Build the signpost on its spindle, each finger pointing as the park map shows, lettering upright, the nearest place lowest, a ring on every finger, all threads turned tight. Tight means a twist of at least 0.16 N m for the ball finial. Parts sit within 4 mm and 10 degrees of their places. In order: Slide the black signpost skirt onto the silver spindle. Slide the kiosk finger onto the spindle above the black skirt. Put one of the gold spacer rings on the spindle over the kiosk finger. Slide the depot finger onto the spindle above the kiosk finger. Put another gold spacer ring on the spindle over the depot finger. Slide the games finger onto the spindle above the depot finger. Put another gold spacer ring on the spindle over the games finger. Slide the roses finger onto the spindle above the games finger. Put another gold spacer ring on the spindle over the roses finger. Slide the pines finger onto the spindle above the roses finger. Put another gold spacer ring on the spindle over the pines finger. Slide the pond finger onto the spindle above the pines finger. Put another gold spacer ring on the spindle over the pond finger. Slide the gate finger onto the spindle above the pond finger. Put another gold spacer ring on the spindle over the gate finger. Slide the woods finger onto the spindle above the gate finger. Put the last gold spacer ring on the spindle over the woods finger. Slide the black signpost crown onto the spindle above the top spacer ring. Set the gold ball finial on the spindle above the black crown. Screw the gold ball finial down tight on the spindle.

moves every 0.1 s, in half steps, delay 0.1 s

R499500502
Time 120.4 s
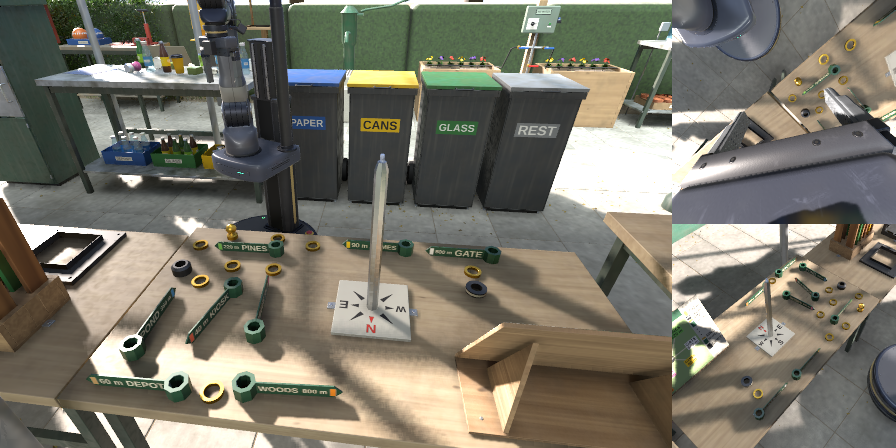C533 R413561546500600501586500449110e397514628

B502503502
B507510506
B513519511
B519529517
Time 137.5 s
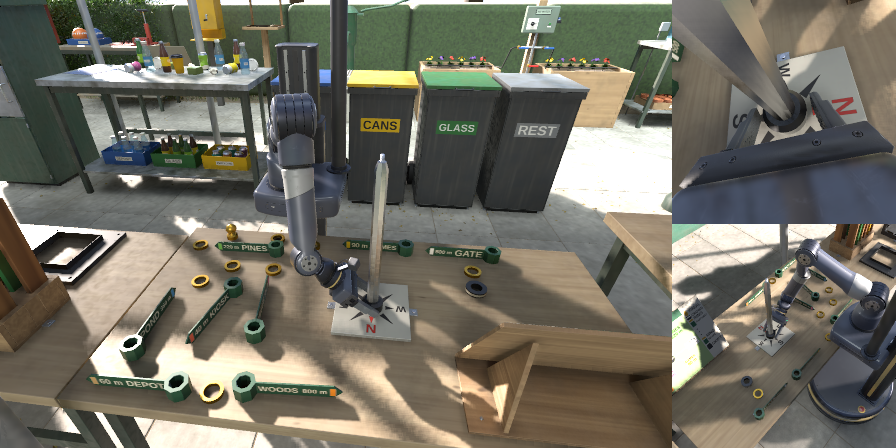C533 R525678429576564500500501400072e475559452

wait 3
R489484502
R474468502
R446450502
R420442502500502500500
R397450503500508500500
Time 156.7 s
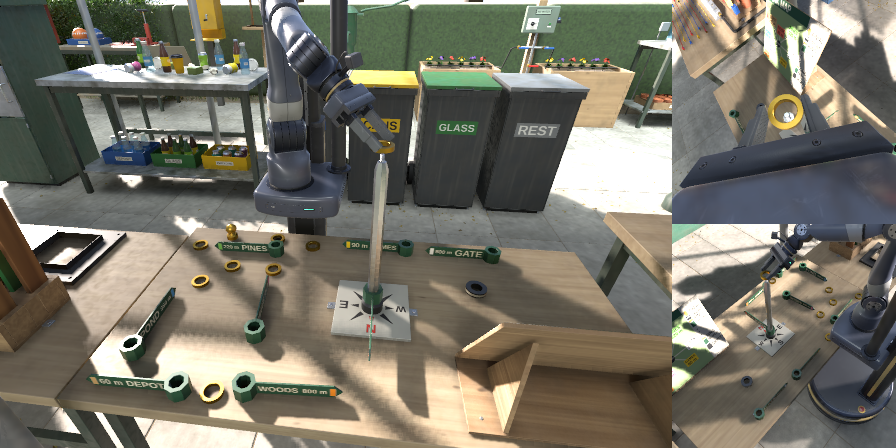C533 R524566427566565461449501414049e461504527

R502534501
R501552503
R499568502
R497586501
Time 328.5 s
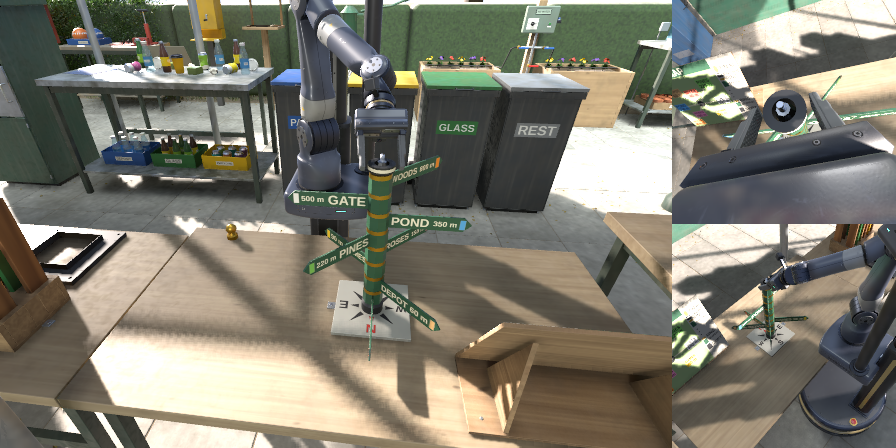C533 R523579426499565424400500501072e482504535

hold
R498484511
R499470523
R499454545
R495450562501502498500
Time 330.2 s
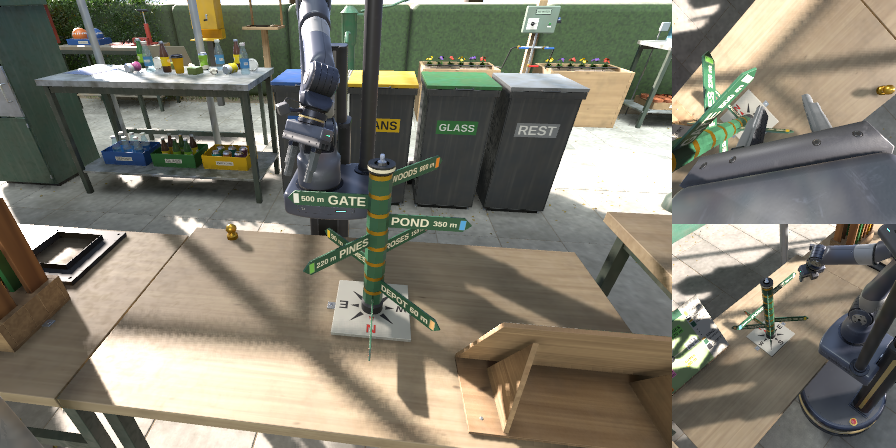C533 R470601454472592473423495563052e485504542

R406566558521546490500
R409568562518548488500
R414568568516548487500
R416568572514550486500
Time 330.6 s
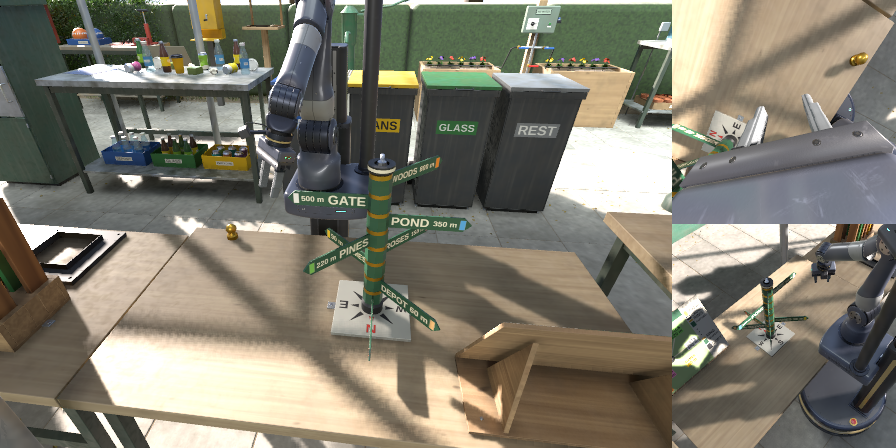C533 R450616468477597496448491585052e484503529

R422570573510550485500
R426572576507552486500
R430572576503552485500
R435574577500552486500
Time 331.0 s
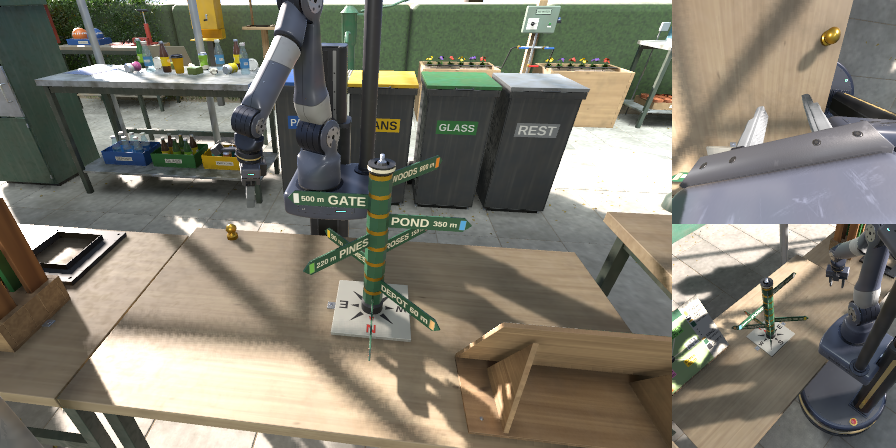C533 R433631484491599510483489598052e470506516

R437574576498550489500
R439578574496550492500
R437580576492550497500
R439578574492548502500
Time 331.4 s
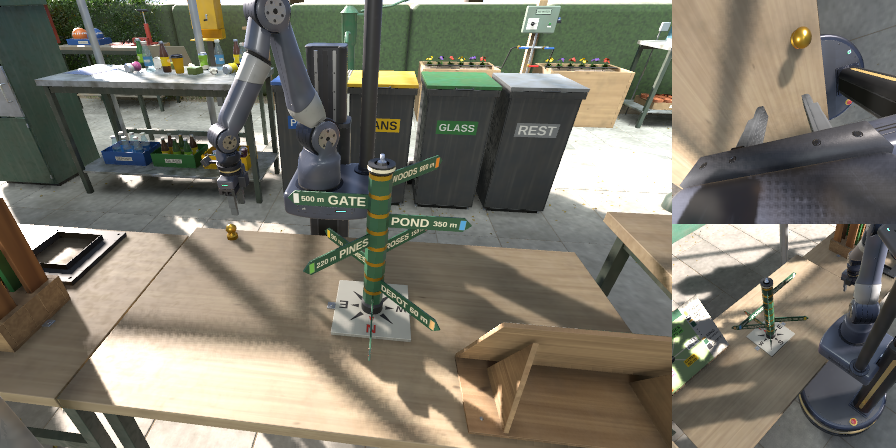C533 R420647500503600507520492598052e447513513

R446572567492542504500
R455562557494534506500
R468544541496524507500
R481526526498514506500
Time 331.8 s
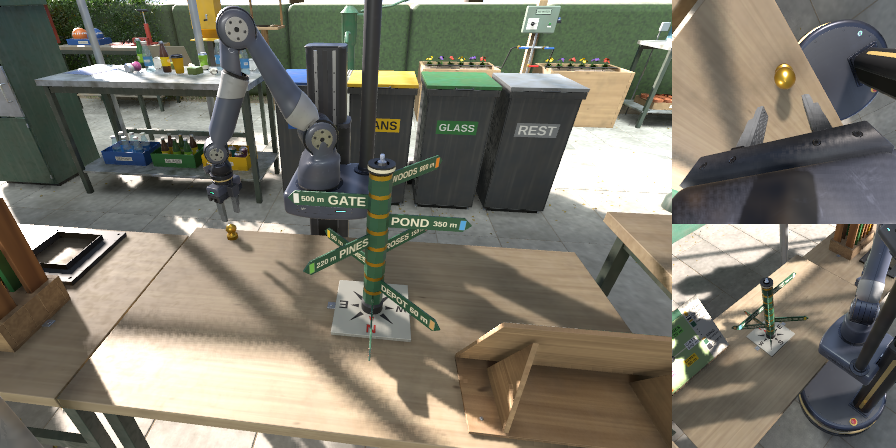C533 R409662513502600501548498588052e430523519

R491510511501506503500
hold
R500500500
hold
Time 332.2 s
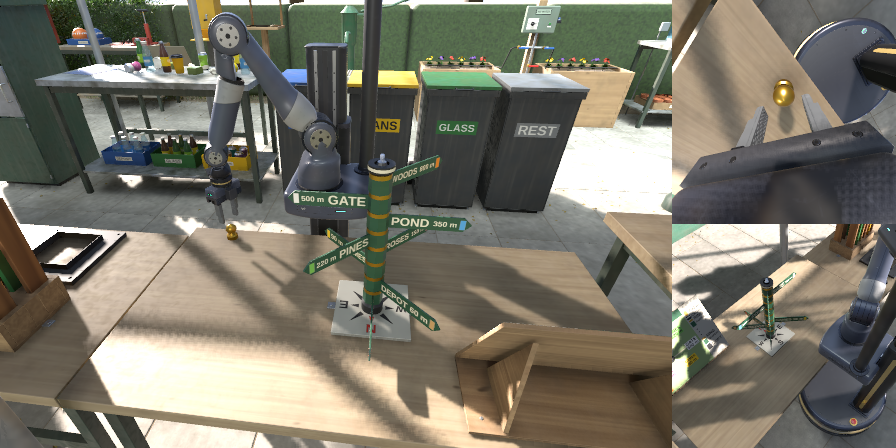C533 R408664516501600500552499586052e429524520

hold
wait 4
R503518499499500502500
R504540498
R504564498
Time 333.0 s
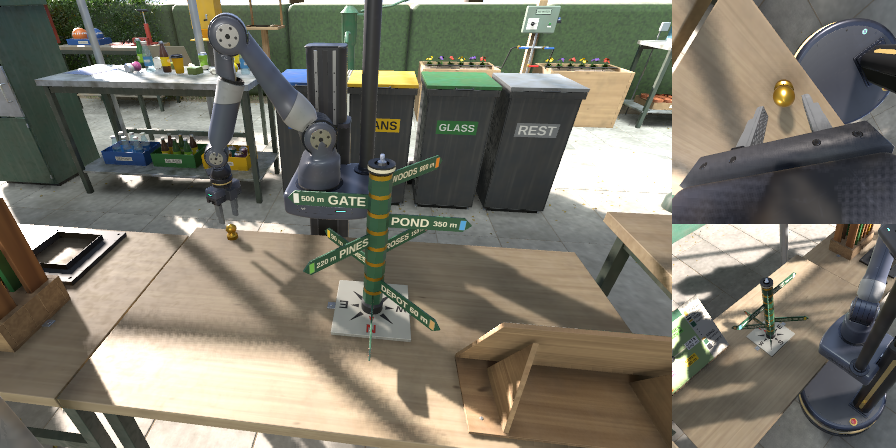C533 R408667516500600500552500586052e425527519

R501576498
R500564500
R500540500
R500518500
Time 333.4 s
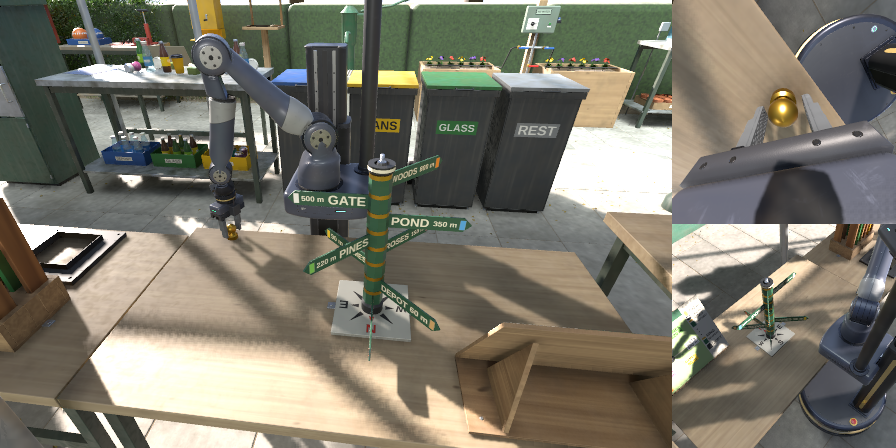C533 R408681515500600500552500586052e414538517

hold
hold
R503498499500500500473
hold
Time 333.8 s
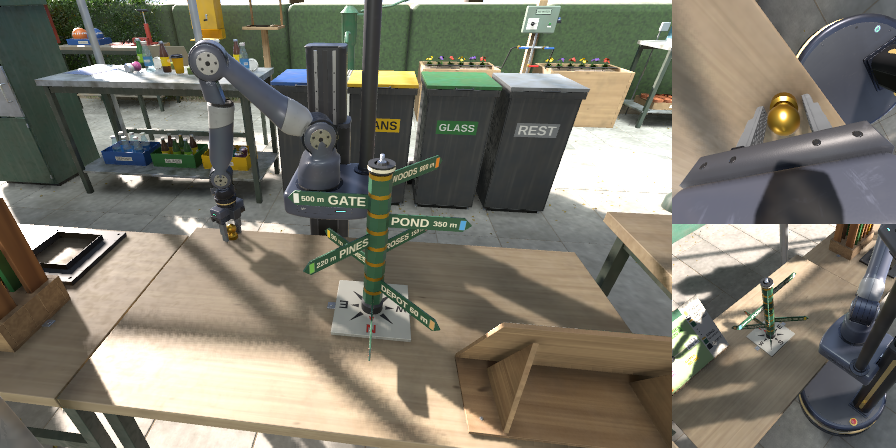C533 R408682515500600500552500586052e414539516

hold
hold
hold
hold
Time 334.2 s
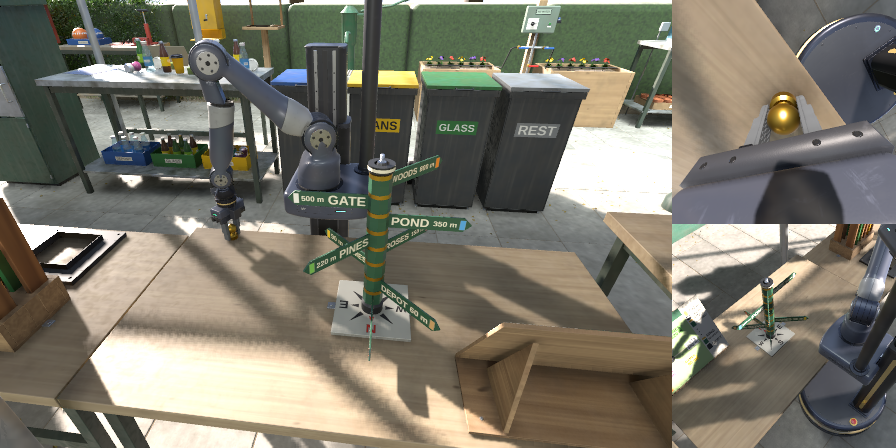C533 R408682515500600500552500586037e414539516

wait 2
R500482500
R500460500
R503432492500496500500
R508410481500492500500
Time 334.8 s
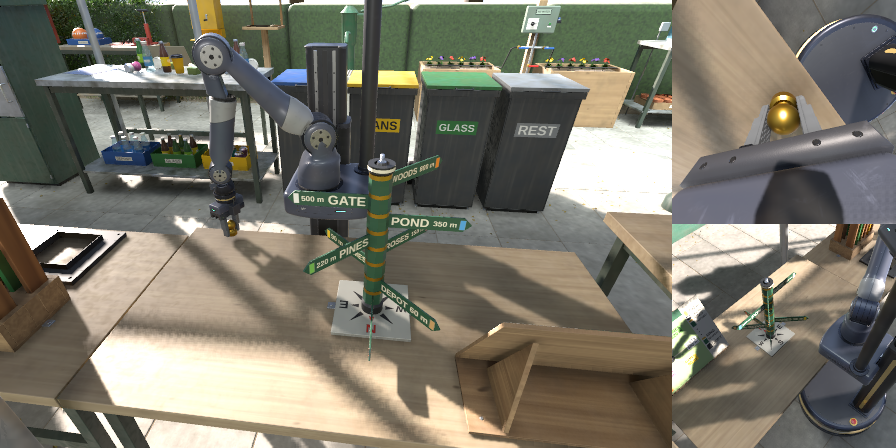C533 R408674515500600500551500586037e420531517

R518398462500484500500
R529394445500478500500
R544400438501472498500
R554404437499468497500
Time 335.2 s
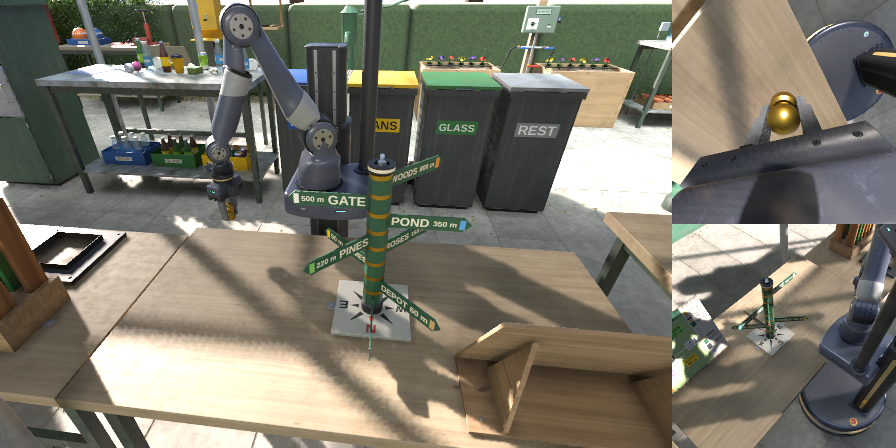C533 R414652504500600500537500593037e444515515

R563408438501466496500
R566412441501464496500
R571414439501462496500
R576418440501460496500
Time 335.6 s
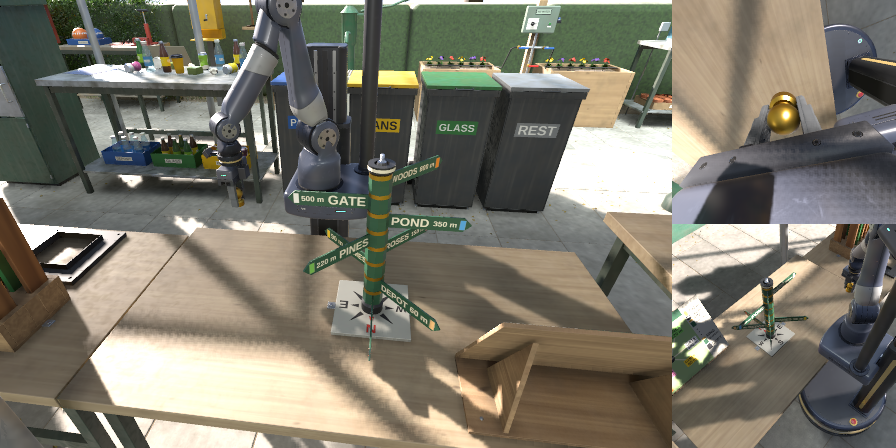C533 R429632491502600502510498599037e469506520

R578420441501458496500
R578420441499456497500
R577418438499456497500
R578418437499456497500
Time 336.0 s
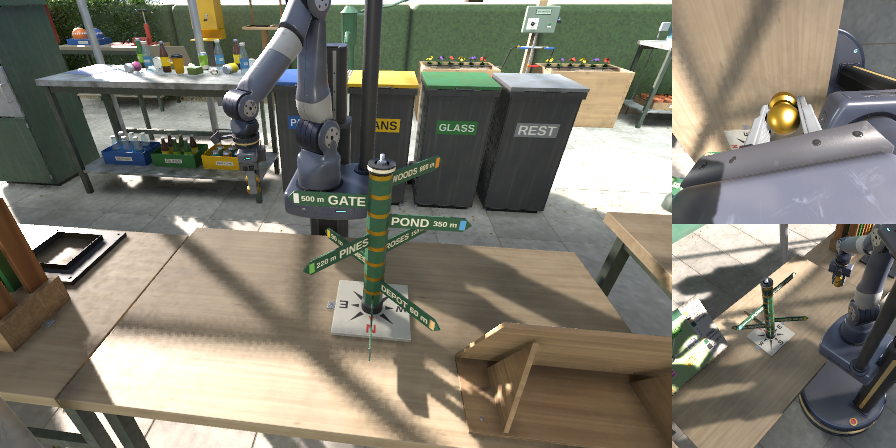C533 R446614478502600503478497598037e484503530

R576418436498456499500
R575420437498456499500
R576418436497458498500
R579420435496460499500
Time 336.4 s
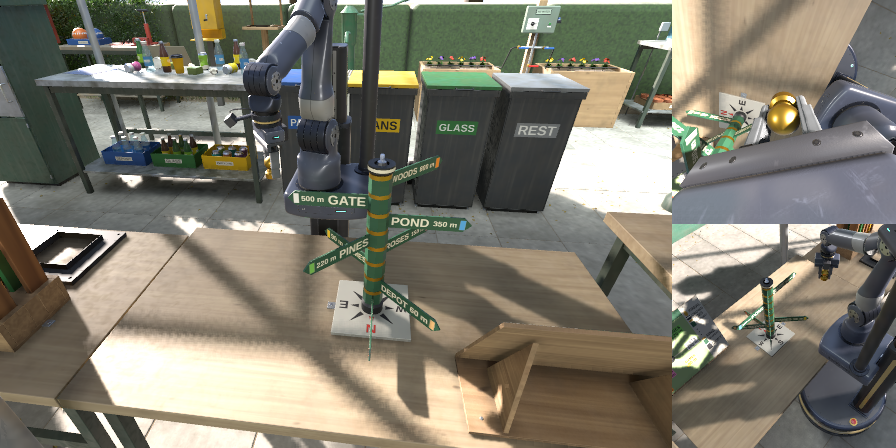C533 R462597465501600502448498585037e486504537

R581424436496460499500
R584426436496462499500
R586428435497462498500
R591434436497464498500
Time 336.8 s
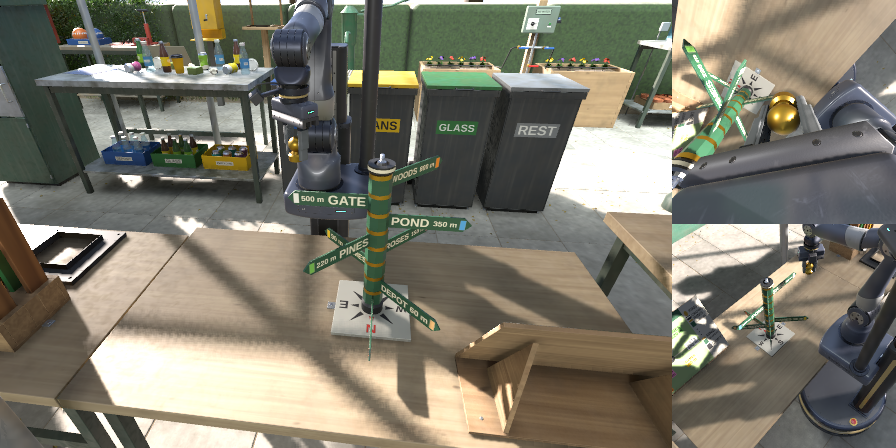C533 R480580452500600500426500567037e485504534

R598442436497464498500
R601450438498466499500
R603462439499468497500
R606472441501468498500
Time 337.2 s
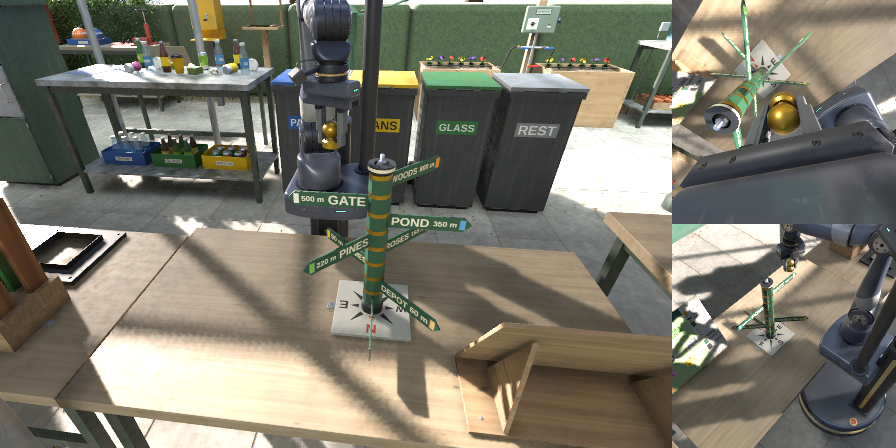C533 R503569438500600499411501546037e486504522

R599486448503472499500
R588496458502476501500
R562500472500484500500
R537502484501490498500
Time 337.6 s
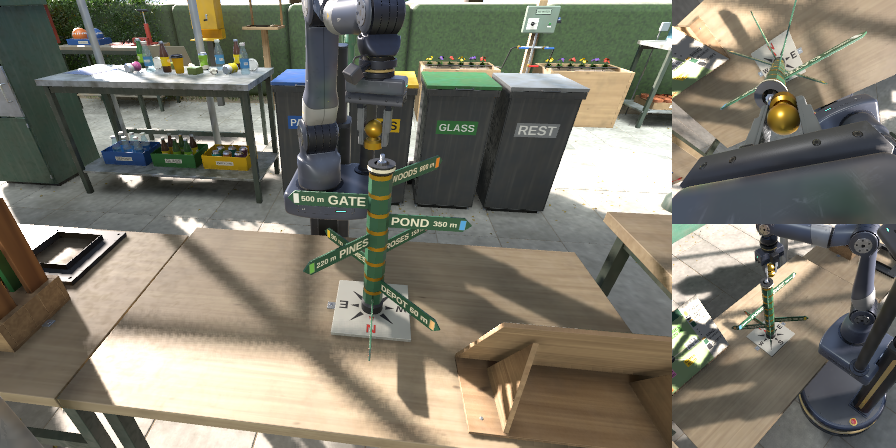C533 R521568429499600500404499529037e493507509

R514502493
hold
hold
hold
hold
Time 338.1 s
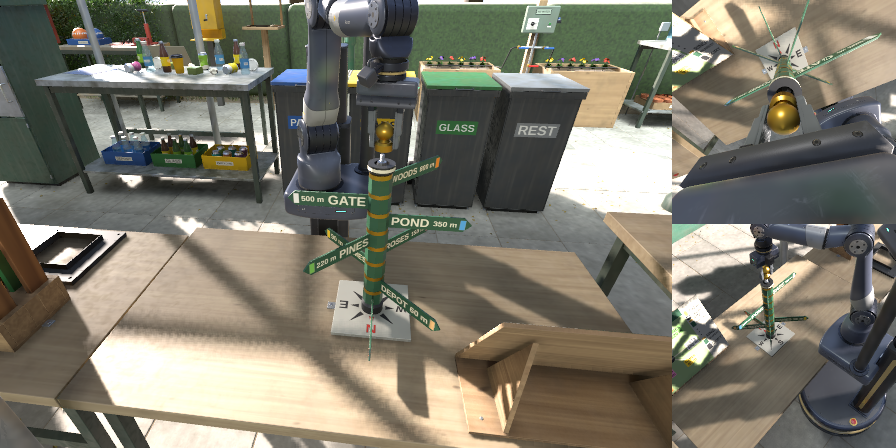C533 R523568428500600501404500527037e494507507

hold
R496498502
hold
R496498502
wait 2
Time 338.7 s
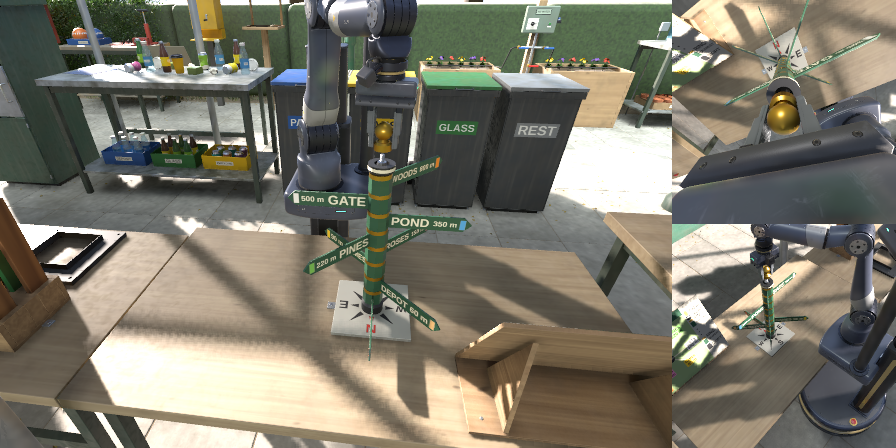C533 R523568428500600501404500527037e493507507

hold
R499502502
R499508502497500501500
R499510502
R498508503
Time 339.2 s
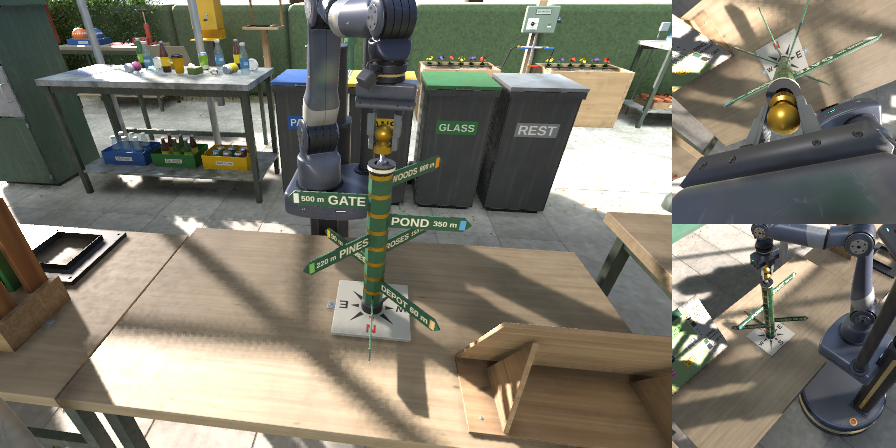C533 R523570428500600500404500527037e493507508

R497506501
R497506501
R499508502
R499508502
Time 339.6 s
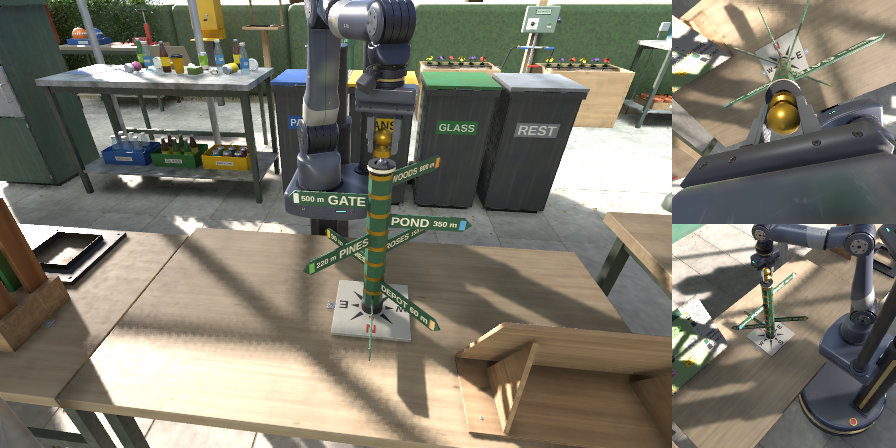C533 R523572428500600500404500527037e493507508

R497508501
R497508501
R499508502
R499508502
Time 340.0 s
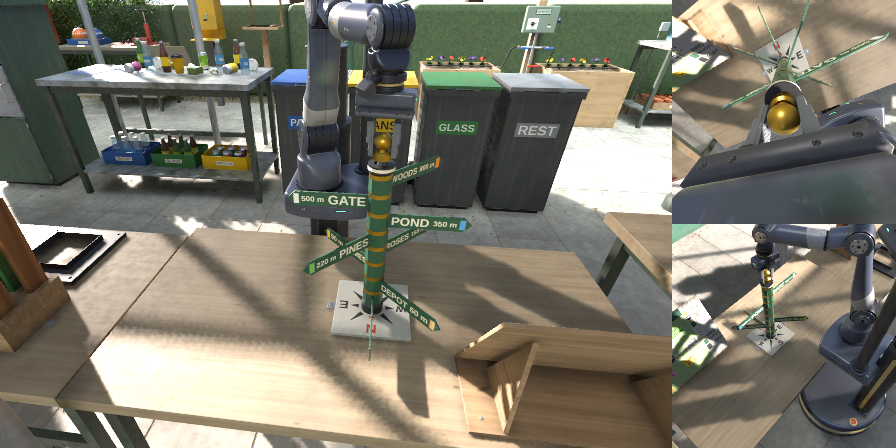C533 R523573428500600500404500527037e493507508

R497498501
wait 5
R497498501500508500500
R497500501500530500500
R497502501500554500500
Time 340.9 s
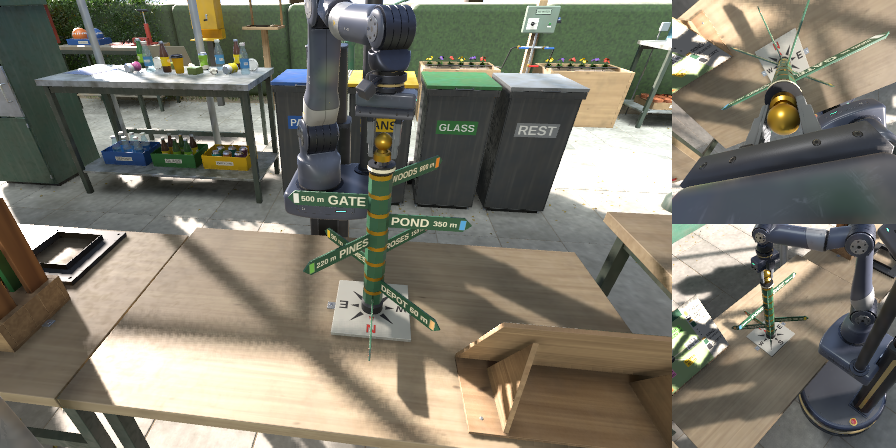C533 R523573428500600500405500533037e493507508

R497504501500576500500
R497504501501590498500
R496504502501594498500
R494504501498596499500
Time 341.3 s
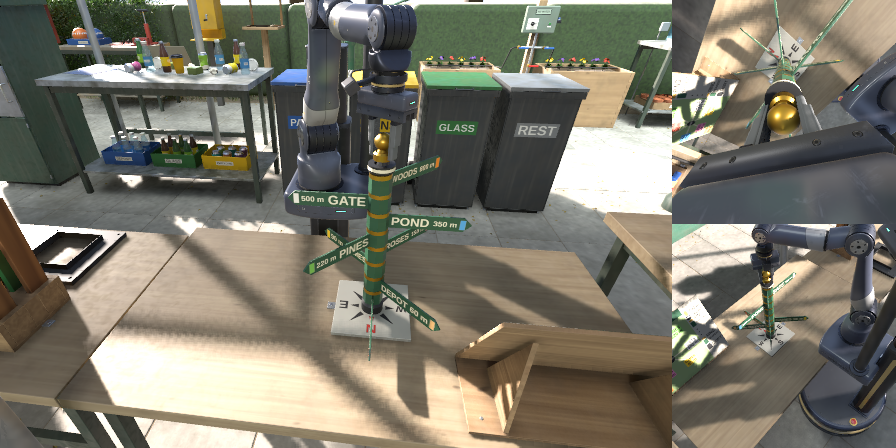C533 R523573428500600500439500579037e494507507

R494502501498598499500
R494502501498596499500
R496502502498596499500
R495502504498596499500
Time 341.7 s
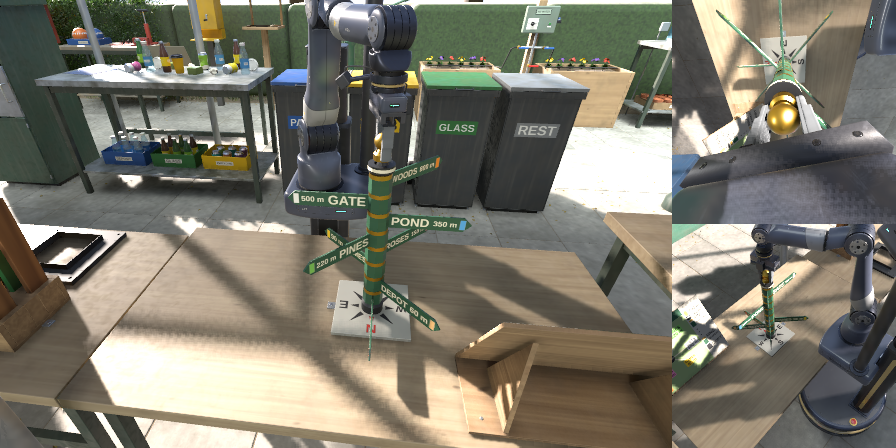C533 R523573428500600500506500600037e494507507

R495502504498598499500
R495502504498598499500
R495502504498596499500
R495502504500596500500
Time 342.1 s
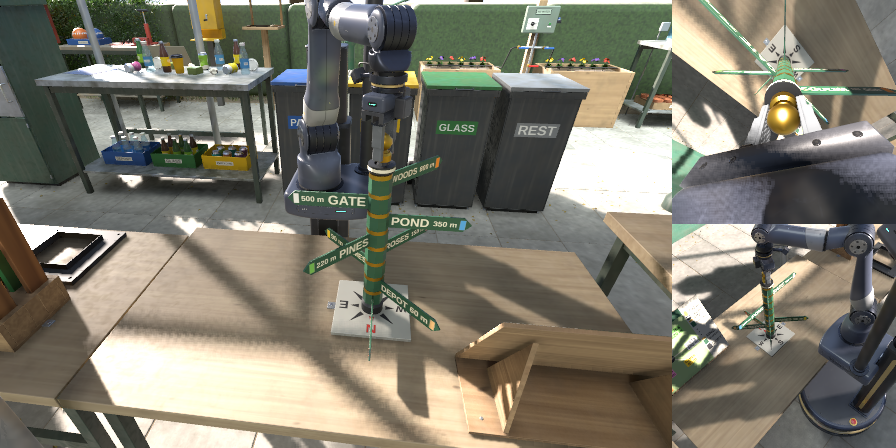C533 R523574428500600500570500571037e494507508

R495502504500596500500
R497502505500596500500
R497502505500596500500
R497502505498596499500
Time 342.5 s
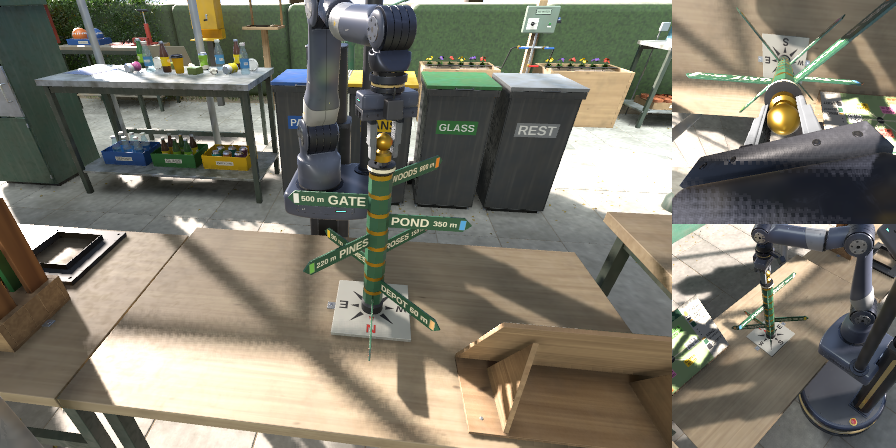C533 R523574428500600500600501508037e494507507

R497502505498598499500
R498502506499596497500
R498502506499596497500
R498502506499598497500
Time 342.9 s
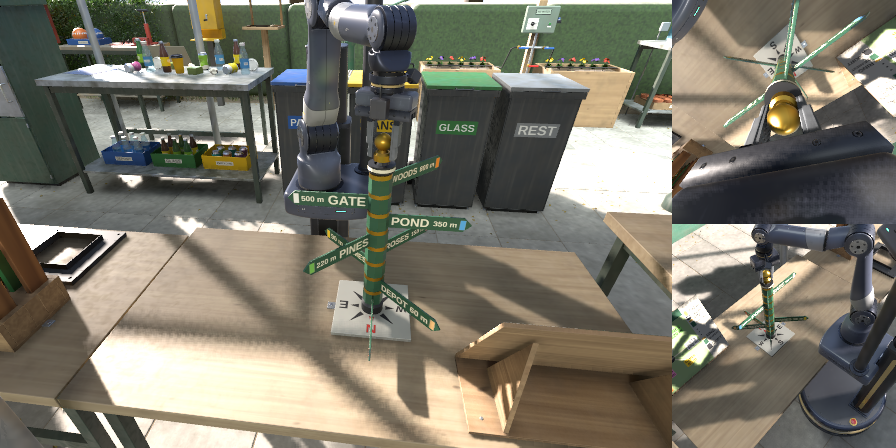C533 R523574428499600499580500440037e494507507

R499500504499596497500
R499502504499594497500
R499502504498594499500
R499502504498596499500
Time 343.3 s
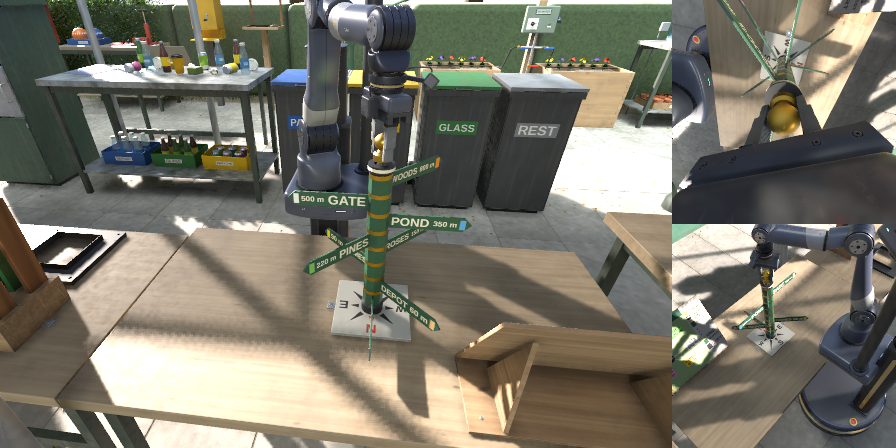C533 R523574428500600500521500402037e494507507

R501502503498596499500
R501502503498596499500
R499502502498596499500
R499502502498588499500
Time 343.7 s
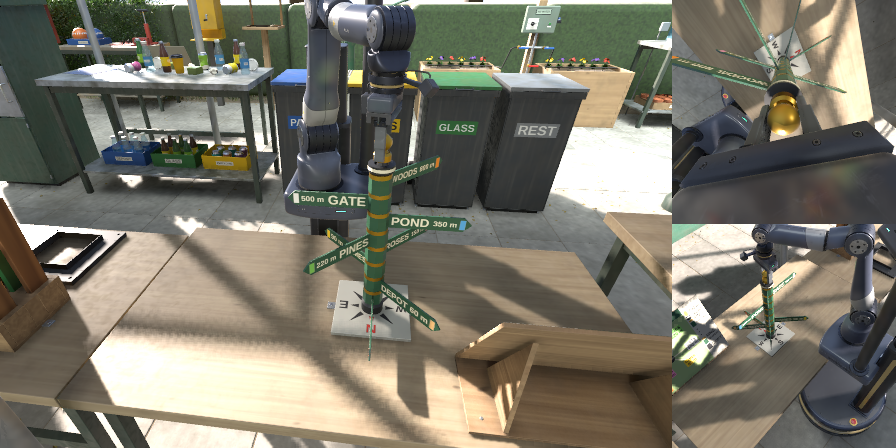C533 R523574428500600500452500412037e494507507

R499502502500574500500
R499502502500548500500
hold
hold
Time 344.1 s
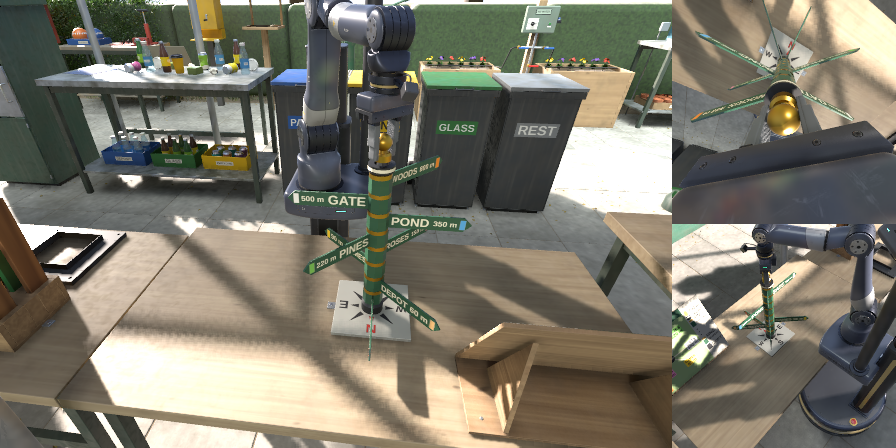C533 R523574428500600500418500443037e493507508

R499498502
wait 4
R497500501500500500510
hold
hold
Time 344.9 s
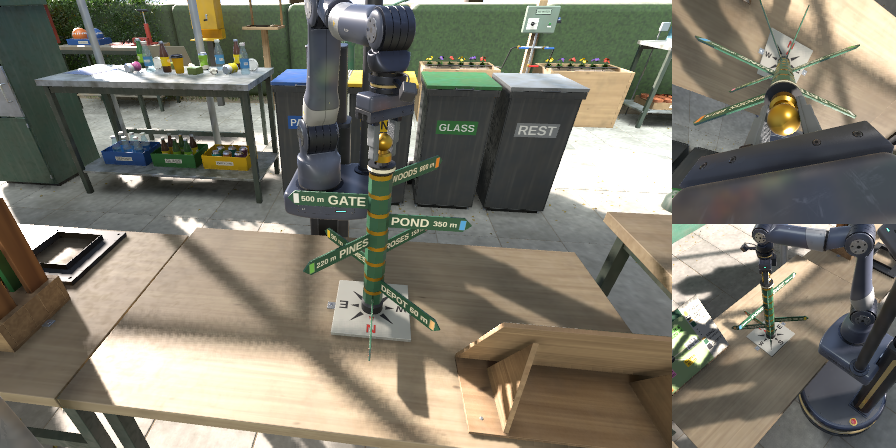C533 R523574428500600500418500443043e493507507

R499498502
R499498502500490500500
R499500502500466500500
R499502502500436500500
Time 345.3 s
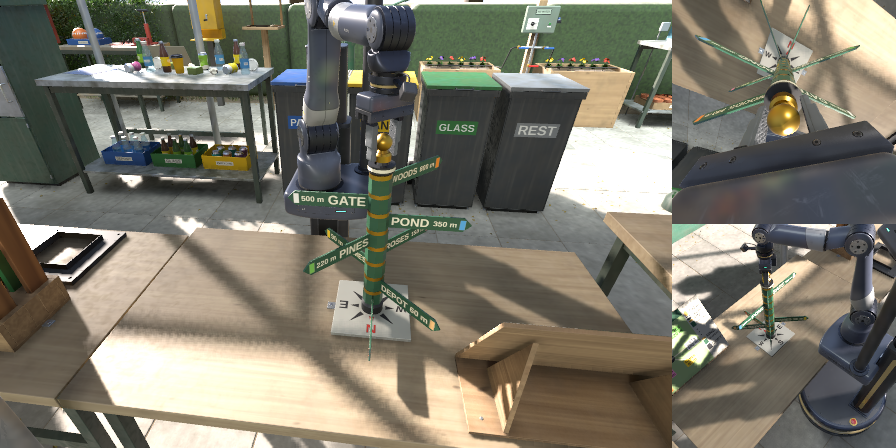C533 R523574428500600500422500438047e494507507

R499502502500410500500
R499500502500396500500
R497498501500390500500
R497498501500388500500
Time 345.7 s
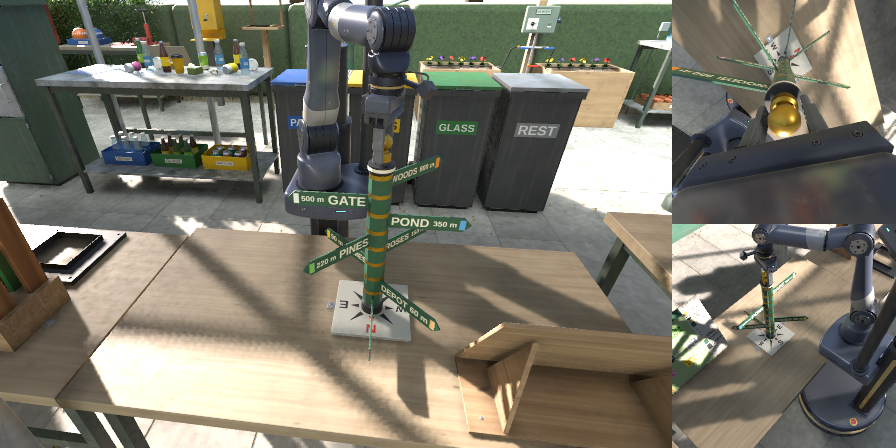C533 R523574428500600500480500402047e494507507

R499498502500388500500
R499500502500390500500
R499500502500388500500
R497498501500390500500
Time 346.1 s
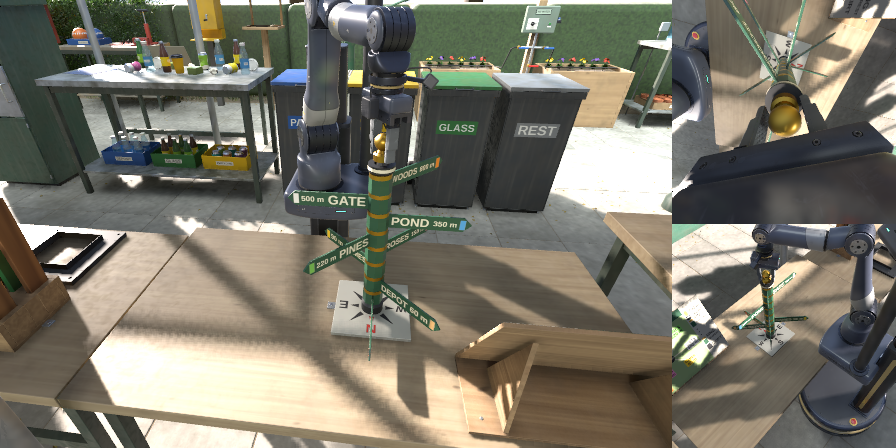C533 R523574428500600500560500420047e493507508

R497498501500390500500
R499498502500388500500
R499500502500388500500
R499500502502390501500
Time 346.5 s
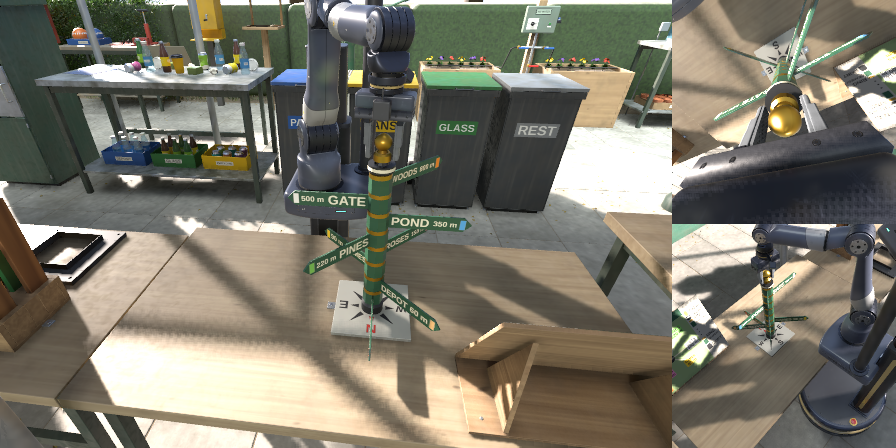C533 R523574428500600500600500491047e493507508

R497500501502390501500
R499498502500388500500
R499498502500388500500
R499498502500388500500
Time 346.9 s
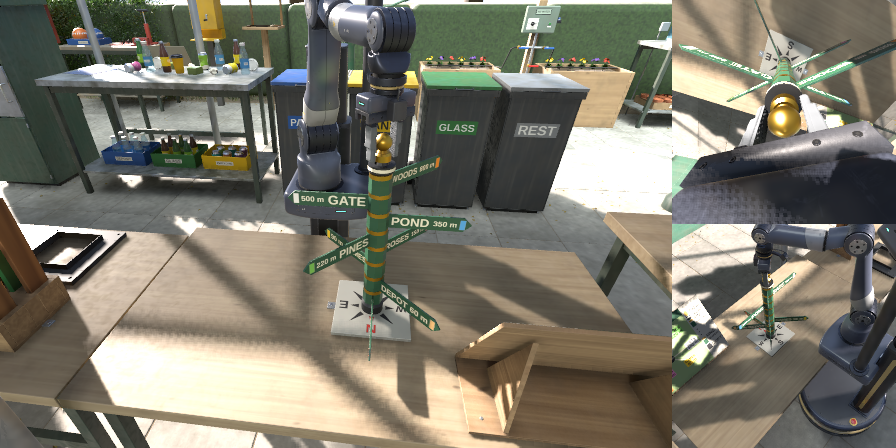C533 R523574428500600501573500568047e494507507

R497500501500388500500
R497500501500388500500
R497498501500390500500
R499498502500388500500
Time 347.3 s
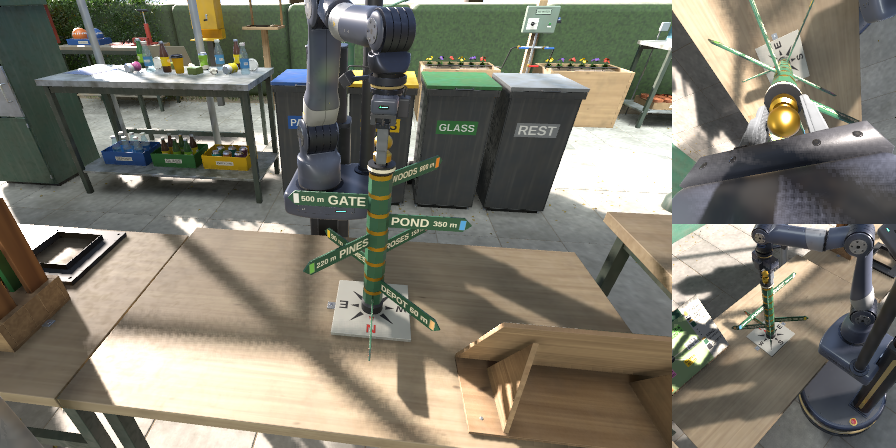C533 R523574428500600501498499600047e494507507

R499500502500390500500
R499500502500398500500
R497498501500418500500
R497498501500446500483
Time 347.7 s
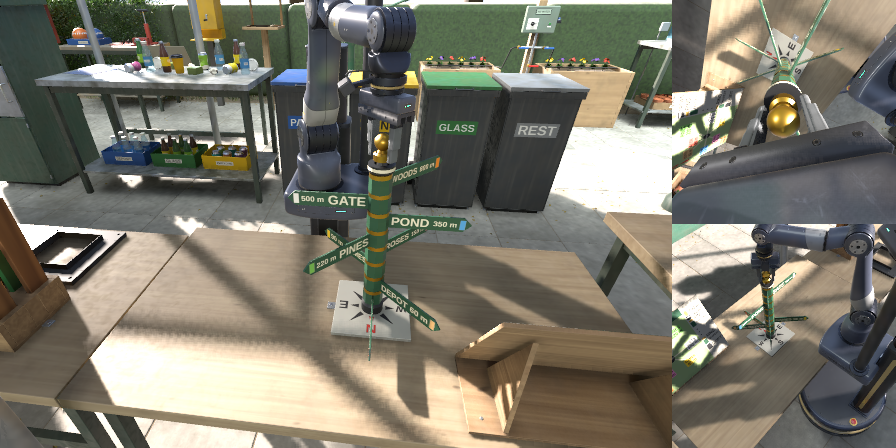C533 R523574428500600500428499569047e494507507

R499500502500474500500
R499500502
hold
hold
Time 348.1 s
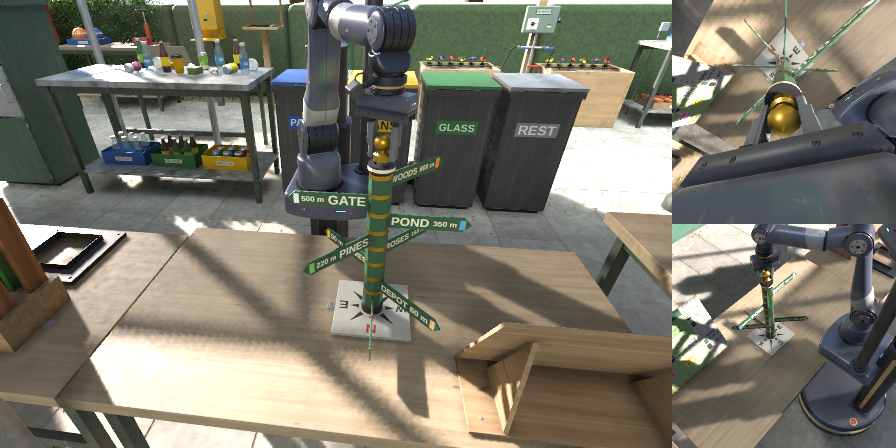C533 R523574428500600500416500555037e494507507

R498500503500500500491
R498500503500512500500
R498500503500536500500
R498500503500564500500
R498500503500590500500
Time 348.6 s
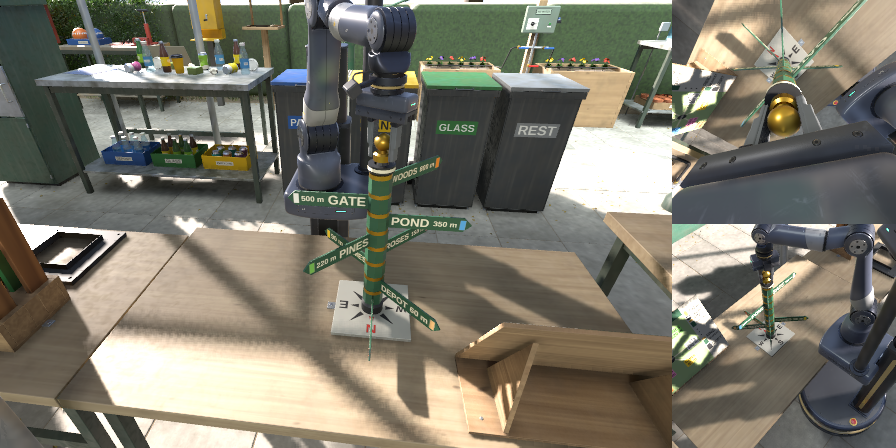C533 R523574428500600500428500569037e494507507

R498500503500608500500
R498500503500614500500
R498500503500614500500
R498500503500612500500
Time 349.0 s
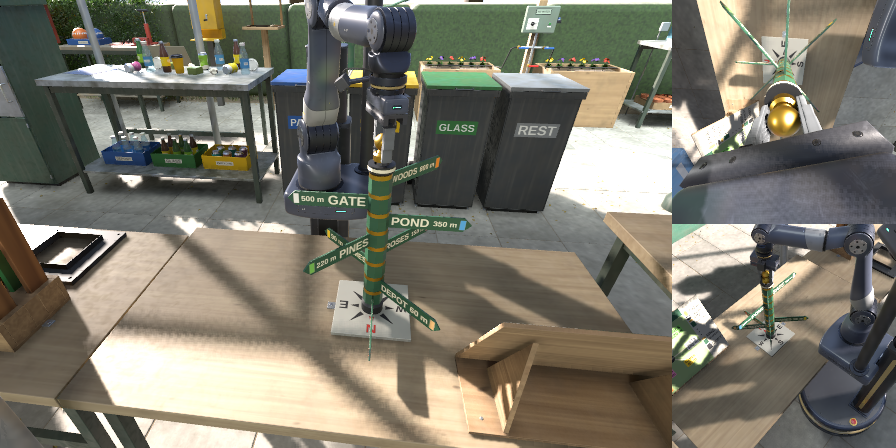C533 R523574428500600501498499600037e494507507

R498500503500614500500
R498500503500614500500
R498500503500612500500
R498500503500614500500
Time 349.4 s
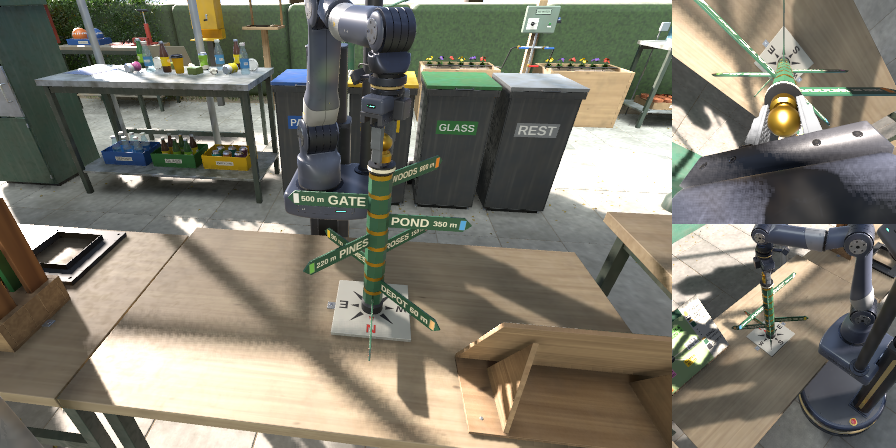C533 R523574428500600501573499568037e494507507

R498500503500614500500
R496500502500614500500
R496500502500614500500
R496500502499612502500
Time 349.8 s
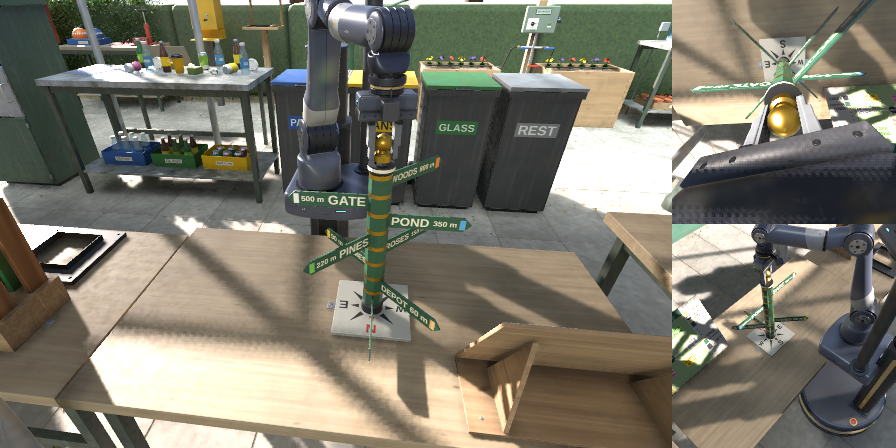C533 R523574428500600501600500491037e494507507

R496500502499614502500
R496500502500616500500
R496500502500614500500
R496500502500612500500
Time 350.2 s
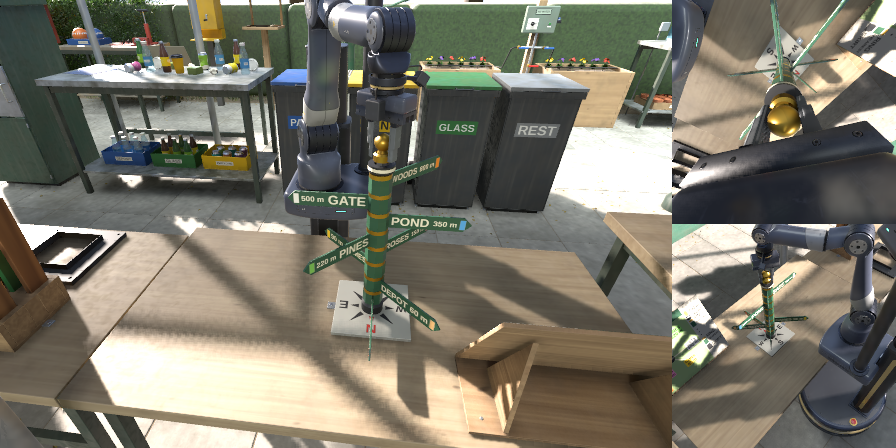C533 R523574428500600500559500419037e494507507

R496500502500612500500
R496500502500614500500
R496500502500614500500
R496500502500614500500
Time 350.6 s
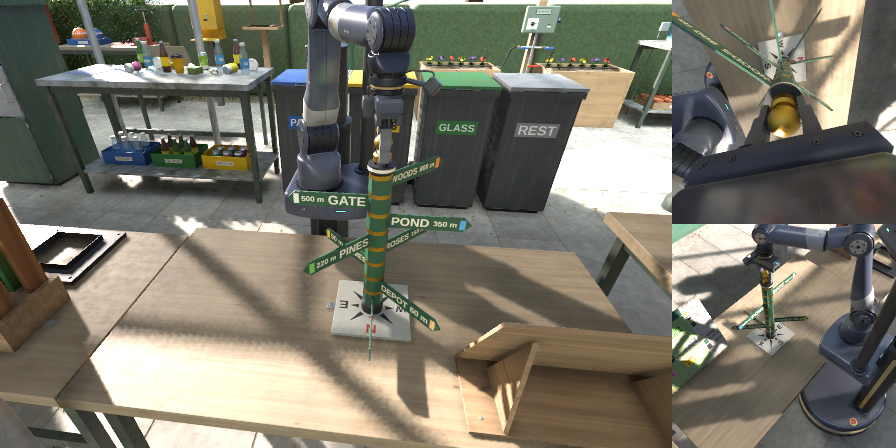C533 R523574428500600500480500402037e494507507

R496500502500604500500
R496500502500586500500
R496500502500558500500
R496500502500528500500
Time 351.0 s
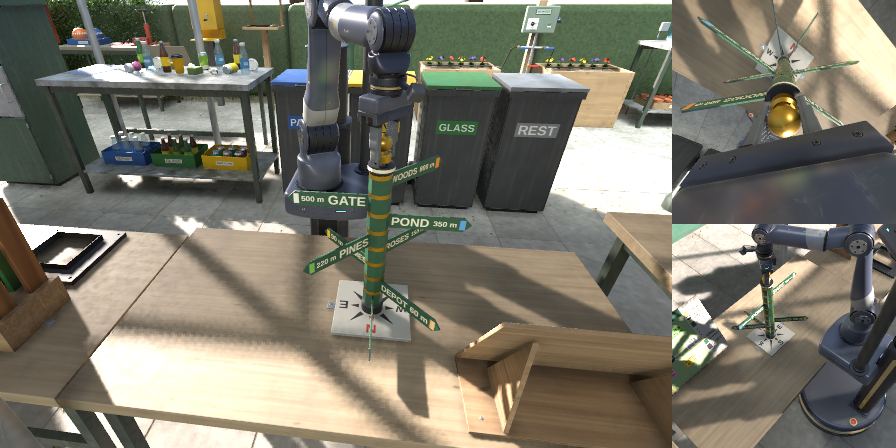C533 R523574428500600500422500438037e494507507

hold
hold
R496500502500500500510
hold
